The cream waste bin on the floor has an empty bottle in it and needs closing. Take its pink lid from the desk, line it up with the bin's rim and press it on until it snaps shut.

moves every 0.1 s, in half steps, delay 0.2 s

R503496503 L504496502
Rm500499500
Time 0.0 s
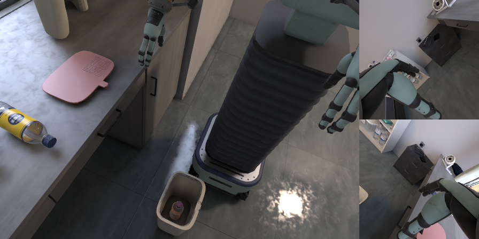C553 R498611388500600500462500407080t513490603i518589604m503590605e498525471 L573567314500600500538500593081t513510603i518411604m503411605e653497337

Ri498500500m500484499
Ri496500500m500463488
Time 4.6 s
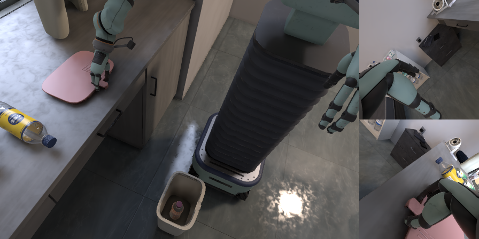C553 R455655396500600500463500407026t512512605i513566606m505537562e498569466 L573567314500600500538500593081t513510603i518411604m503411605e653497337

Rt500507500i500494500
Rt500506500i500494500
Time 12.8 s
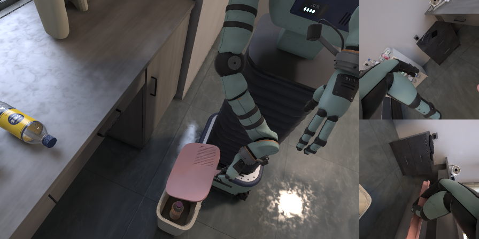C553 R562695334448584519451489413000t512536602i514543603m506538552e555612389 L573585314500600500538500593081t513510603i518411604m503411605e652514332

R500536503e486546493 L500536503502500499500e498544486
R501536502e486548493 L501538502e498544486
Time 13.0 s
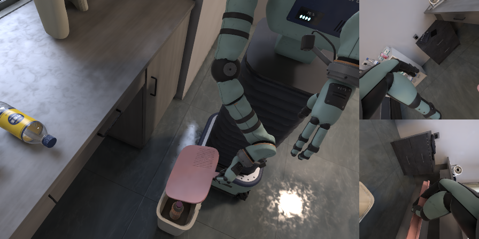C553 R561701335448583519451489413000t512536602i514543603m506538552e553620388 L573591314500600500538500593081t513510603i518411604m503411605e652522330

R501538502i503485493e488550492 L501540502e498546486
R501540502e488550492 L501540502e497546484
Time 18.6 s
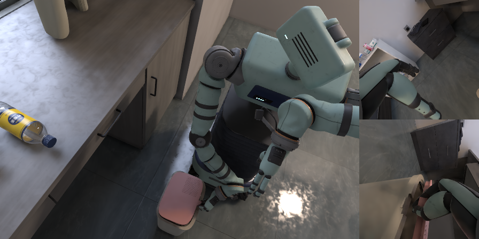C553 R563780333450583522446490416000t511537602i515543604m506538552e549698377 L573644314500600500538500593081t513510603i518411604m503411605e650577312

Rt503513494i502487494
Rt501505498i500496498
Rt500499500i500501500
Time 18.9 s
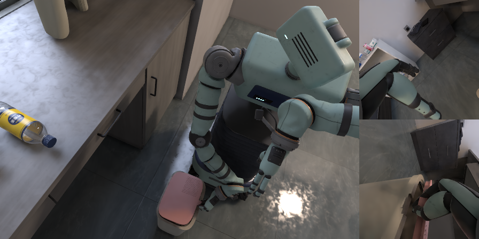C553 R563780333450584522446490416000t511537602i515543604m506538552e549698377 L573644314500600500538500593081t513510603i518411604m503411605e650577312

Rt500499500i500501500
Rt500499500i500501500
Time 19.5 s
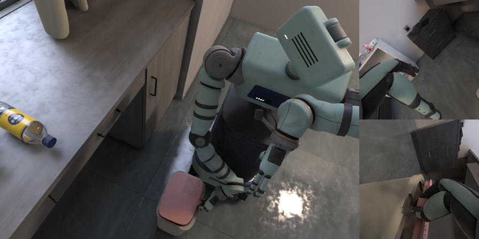C553 R563780333450584522446490416000t510533603i514546604m506538552e549698377 L573644314500600500538500593081t513510603i518411604m503411605e650577312

Rt501488501i498517500m500499507
Ri499511500m500500505
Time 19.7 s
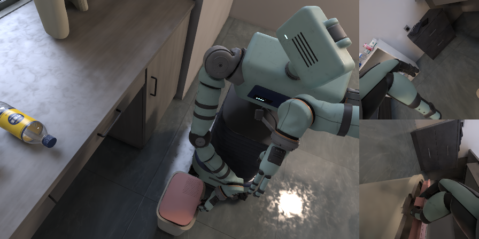C553 R563780333450584522446490416009t511525604i514556605m506537555e549698377 L573644314500600500538500593081t513510603i518411604m503411605e650577312

Ri499507500m500501505
Ri499504500
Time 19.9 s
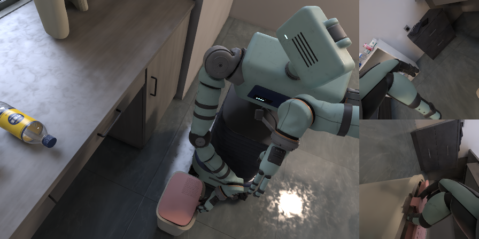C553 R563780333450584522446490416020t512517604i513565605m506536559e549698377 L573644314500600500538500593081t513510603i518411604m503411605e650577312

Ri499501500
Rt501500500i499499500
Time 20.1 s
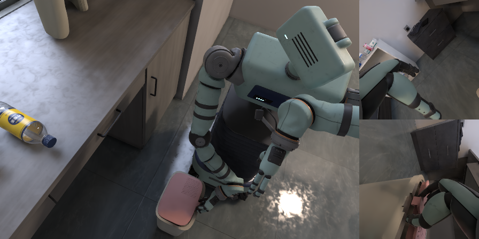C553 R563780333450584522446490416023t512516604i513569605m506536561e549698377 L573644314500600500538500593081t513510603i518411604m503411605e650577312

Ri499498500
Ri500497500
Ri500497500
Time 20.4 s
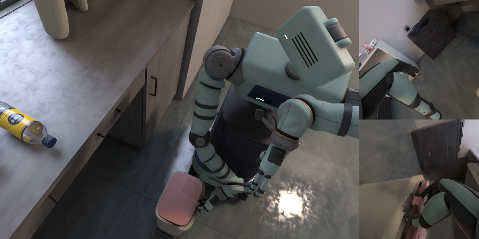C553 R563780333450584522446490416023t513516604i512567605m506537562e549698377 L573644314500600500538500593081t513510603i518411604m503411605e650577312

Ri500496500
R498498501499500498500t500497500i500500501
R500496500498498494500
R501494502495496488500
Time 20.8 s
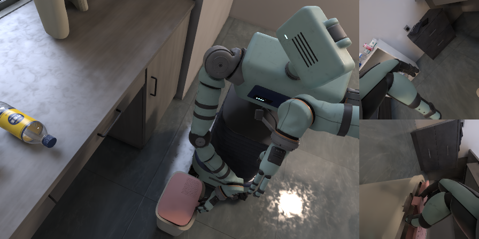C553 R563780333450584522446490416022t513516604i512565605m506537562e549698377 L573644314500600500538500593081t513510603i518411604m503411605e650577312

R501496502493494482500i500501500e461492494
R500496500493492477500
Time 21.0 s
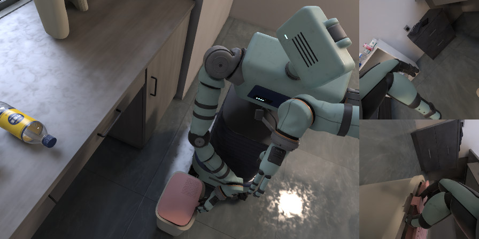C553 R563780333452585521447491416024t513514604i512566606m506537562e546698378 L573644314500600500538500593081t513510603i518411604m503411605e650577312

R500494500492490472500
R501494502491490471500
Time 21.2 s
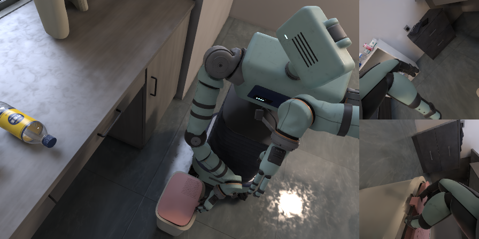C553 R563780333459589517449492415025t513513604i512566606m506537562e540697377 L573644314500600500538500593081t513510603i518411604m503411605e650577312

R502496499491490471500
R502496499490490469500i500499499
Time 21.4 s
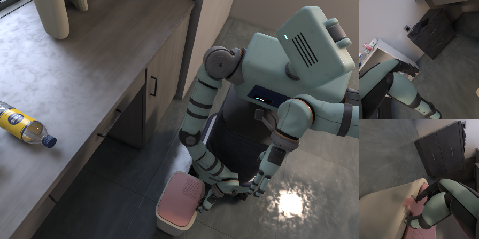C553 R564780333468594513451495413025t513513604i512566606m506537562e534695377 L573644314500600500538500593081t513510603i518411604m503411605e650577312

R500494500490490469500
R500494500489488472500e456476495
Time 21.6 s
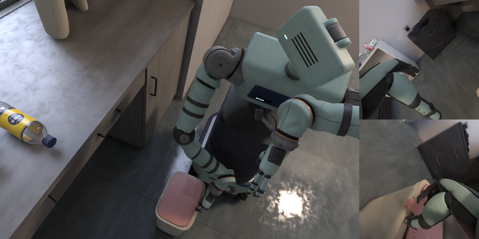C553 R564780332478597508455497411025t513513604i512566606m506537562e528694378 L573644314500600500538500593081t513510603i518411604m503411605e650577312

R498490501492490475500
R495482504494494481500
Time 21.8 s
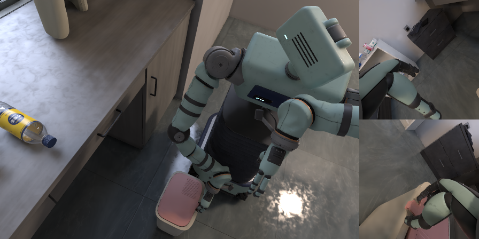C553 R565780332489599504458499409025t513513604i512565605m506537562e523691378 L573644314500600500538500593081t513510603i518411604m503411605e650577312

R482472510
R469464513500498497500
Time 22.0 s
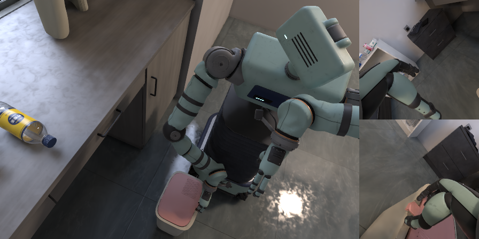C553 R565779332498600501461500408025t513513604i512565605m506537562e519689378 L573644314500600500538500593081t513510603i518411604m503411605e650577312

R465468514
R469478513
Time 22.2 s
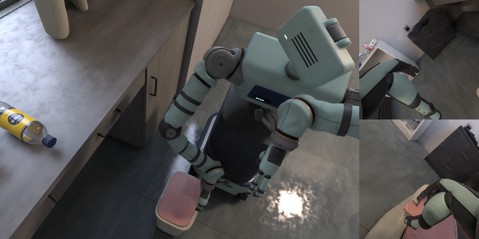C553 R562775333500600500462500408025t513513604i512565605m506537562e514687380 L573644314500600500538500593081t513510603i518411604m503411605e650577312

R482488507e484488500
R494494502e498494494
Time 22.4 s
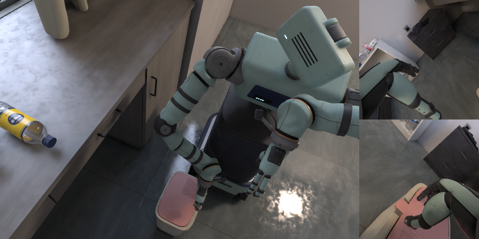C553 R558772335500600500462500407025t513513604i512565605m506537562e510685381 L573644314500600500538500593081t513510603i518411604m503411605e650577312

Re502498496
hold
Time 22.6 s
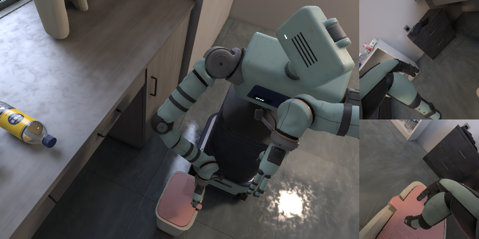C553 R557772335500600500462500407025t513513604i512565605m506537562e510684381 L573644314500600500538500593081t513510603i518411604m503411605e650577312

hold
hold
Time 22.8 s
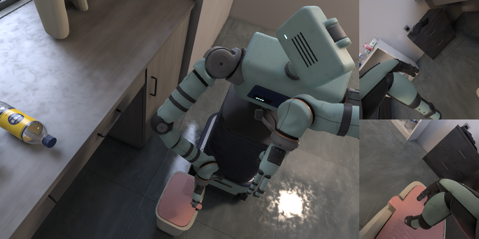C553 R557772335500600500462500407025t513513604i512565605m506537562e510684381 L573644314500600500538500593081t513510603i518411604m503411605e650577312

hold
R502498499
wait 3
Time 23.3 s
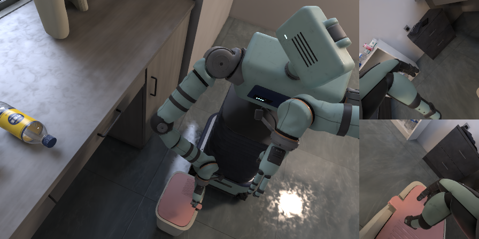C553 R557772335500600500462500407025t513513604i512565605m506537562e510684381 L573644314500600500538500593081t513510603i518411604m503411605e650577312

Rt504502501i500504501m500500501
Rt524513499i501514500m499499513
Rt541532489i504534492m498524538
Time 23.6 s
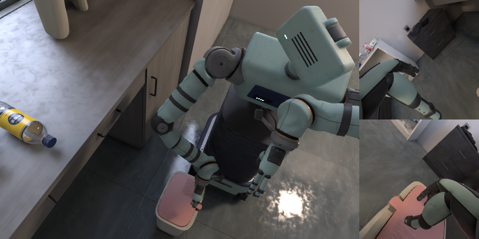C553 R557772335500600500462500407025t514513604i512566605m506537563e510684381 L573644314500600500538500593081t513510603i518411604m503411605e650577312

Rt540549474i506543483m498568537
Rt518556463i508538478m499586512
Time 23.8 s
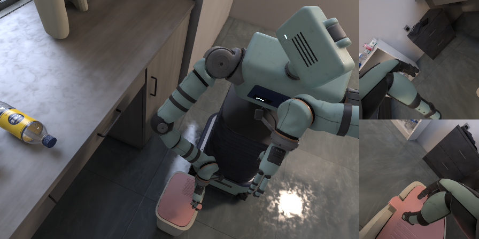C553 R557772335500600500462500407022t536524604i513581604m504537580e510684381 L573644314500600500538500593081t513510603i518411604m503411605e650577312

Rt495547467i507522484m500566489
hold
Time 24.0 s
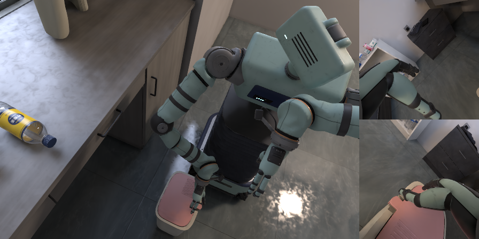C553 R557772335500600500462500407031t561559583i518610591m503595606e510684381 L573644314500600500538500593081t513510603i518411604m503411605e650577312

Rt494509493i501500501m500507494
Rt496496505i495481516m500482510
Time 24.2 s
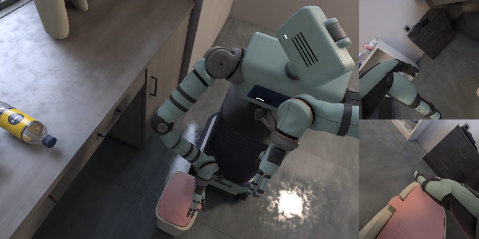C553 R557772335500600500462500407025t553583564i522618584m503623592e510684381 L573644314500600500538500593081t513510603i518411604m503411605e650577312

Rt494483510i491454524m500440511
Rt484471510i494433518m501422486
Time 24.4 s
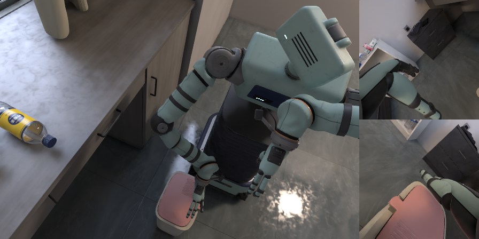C553 R557772335500600500462500407020t551584565i521614588m503620594e510684381 L573644314500600500538500593081t513510603i518411604m503411605e650577312

Rt475463501i497442506m502437463
Rt475468495i500467499m502470464
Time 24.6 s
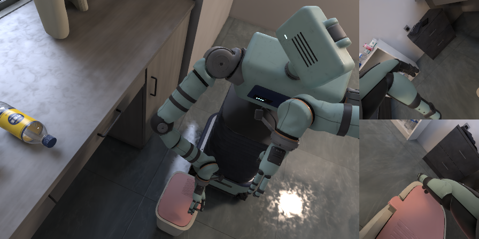C553 R557772335500600500462500407000t543571573i514577607m503566602e510684381 L573644314500600500538500593081t513510603i518411604m503411605e650577312

Rt484480495i500487498m501492482
Rt493491497m500498494
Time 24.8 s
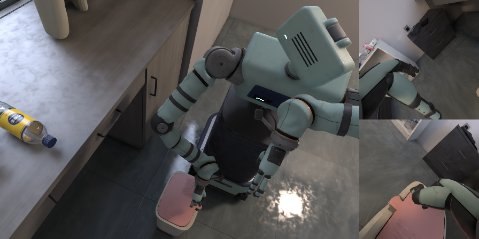C553 R557772335500600500462500407000t527548571i514547606m505538571e510684381 L573644314500600500538500593081t513510603i518411604m503411605e650577312

Rt496497498m500500495
R494500502m500500496
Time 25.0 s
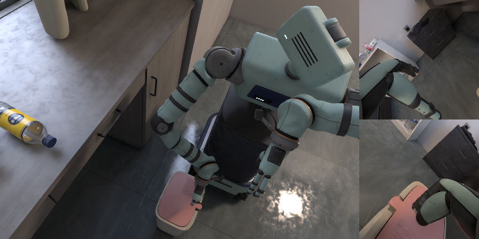C553 R557772335500600500462500407000t521540569i514545606m505537567e510684381 L573644314500600500538500593081t513510603i518411604m503411605e650577312

R481506508t498498499i501497499
R468512512
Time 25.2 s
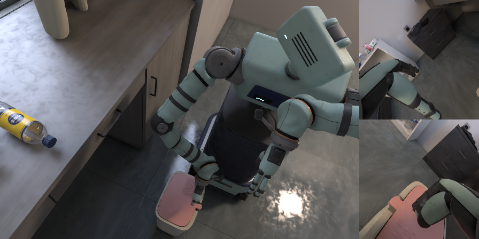C553 R556772335500600500462500407000t519539568i514543606m505537563e510684381 L573644314500600500538500593081t513510603i518411604m503411605e650577312

R458516515e484492509
R462522514i500499500e490496506
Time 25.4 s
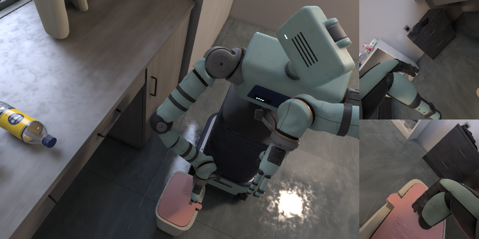C553 R553774337500600500462500407000t518538568i515541605m505537562e508683382 L573644314500600500538500593081t513510603i518411604m503411605e650577312

R478526508i500499500e504506505
R493522504e511510501 L501496502
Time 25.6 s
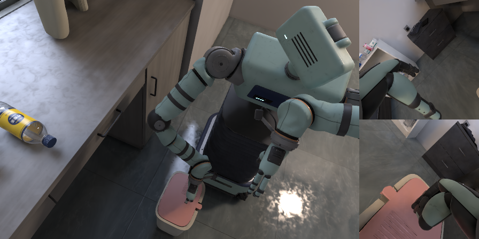C553 R548777338500600500462500407000t518538568i515541605m505537562e507683383 L573644314500600500538500593081t513510603i518411604m503411605e650577312

R500516503e512510498
R501512502e512508498
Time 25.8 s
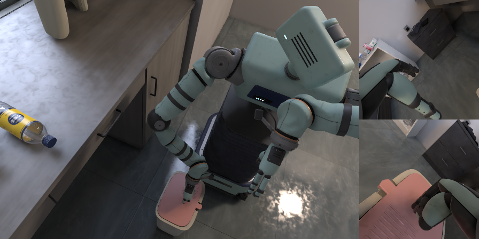C553 R547779338500600500462500407000t518538568i515541605m505537562e507683384 L573644314500600500538500593081t513510603i518411604m503411605e650577312

R501510502e512508498
R501510502e510506497
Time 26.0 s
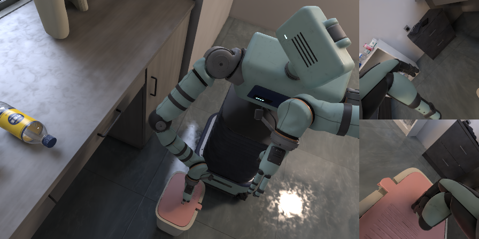C553 R547781338500600500462500407000t518537568i515539604m505537562e509685384 L573644314500600500538500593081t513510603i518411604m503411605e650577312

R503514503i499502501
R503514503
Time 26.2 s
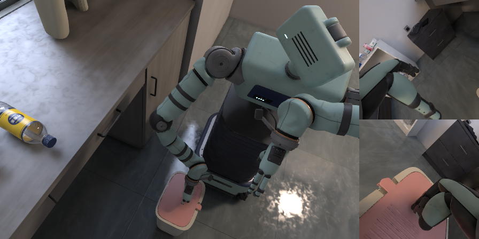C553 R547781338500600500462500407000t518537568i515538604m505537562e509685384 L573644314500600500538500593081t513510603i518411604m503411605e650577312

hold
Ri499503501
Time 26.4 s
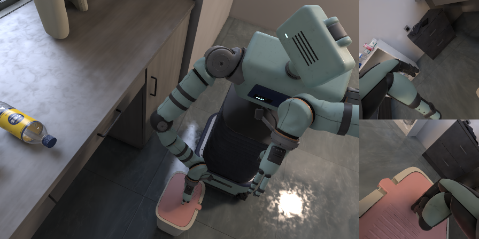C553 R547782338500600499462499407000t518537568i515537603m505537562e509685383 L573644314500600500538500593081t513510603i518411604m503411605e650577312

hold
Ri499504501
hold
Ri499505502
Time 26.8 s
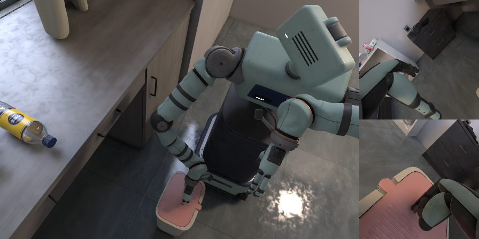C553 R547782338500600499462500407000t518537568i515536603m505537562e509685383 L573644314500600500538500593081t513510603i518411604m503411605e649577312

R502504506
R502486506i499506502
R510464499i499507502
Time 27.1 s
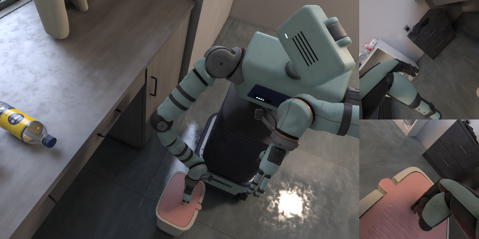C553 R547782338500600500462500407000t518537568i515537603m505537562e509685383 L573644314500600500538500593081t513510603i518411604m503411605e650577312

R523438490i499503501e487478488
R537426484i500501500e492478481
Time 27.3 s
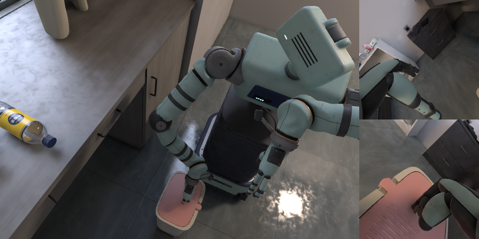C553 R548778338500600500462500407000t518537568i514541605m505537562e507684384 L573644314500600501538499593081t513510603i518411604m503411605e650577312

R547426481i500499500e502486480
R547438481e507494481
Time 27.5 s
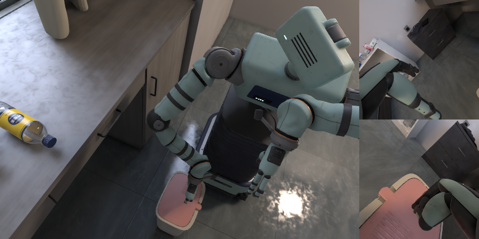C553 R551773337500600500462500407000t518537568i514542605m505537562e506682383 L573644314500600500538500593081t513510603i518411604m503411605e650577312

R538452486e510496481
R523468490
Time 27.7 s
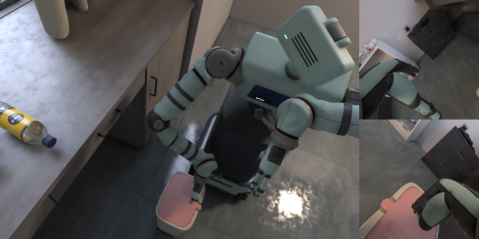C553 R557764334500600500462500407000t518537568i514541605m505537562e507681380 L573644314500600500538500593081t513510603i518411604m503411605e650577312

R510486497
hold
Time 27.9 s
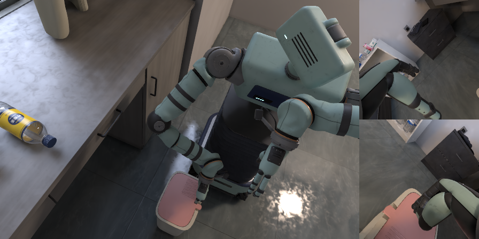C553 R560760333500600500462500407000t518537568i514541605m505537562e507680379 L573644314500600500538500593081t513510603i518411604m503411605e650576312

hold
L501498502
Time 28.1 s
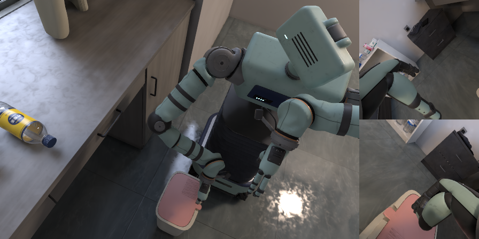C553 R560760333500600500462500407000t518537568i514541605m505537562e507680379 L573644314500600500538500593081t513510603i518411604m503411605e650577312

hold
hold
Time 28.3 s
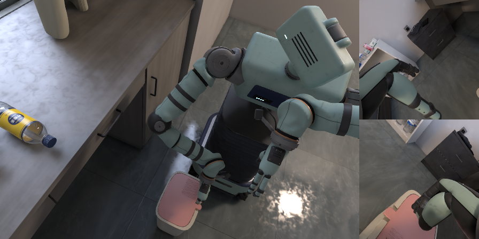C553 R560760333500600500462500407000t518537568i514541605m505537562e507680379 L573644314500600500538500593081t513510603i518411604m503411605e650577312

hold
hold
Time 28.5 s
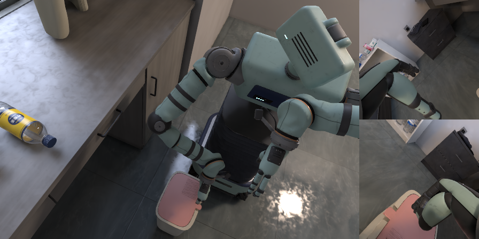C553 R560760333500600500462500407000t518537568i514541605m505537562e507680379 L573644314500600500538500593081t513510603i518411604m503411605e650577312

hold
hold
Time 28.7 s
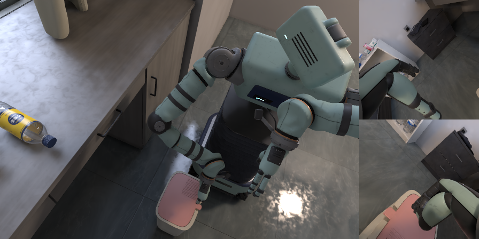C553 R560760333500600500462500407000t518537568i514541605m505537562e507680379 L573644314500600500538500593081t513510603i518411604m503411605e650577312

done
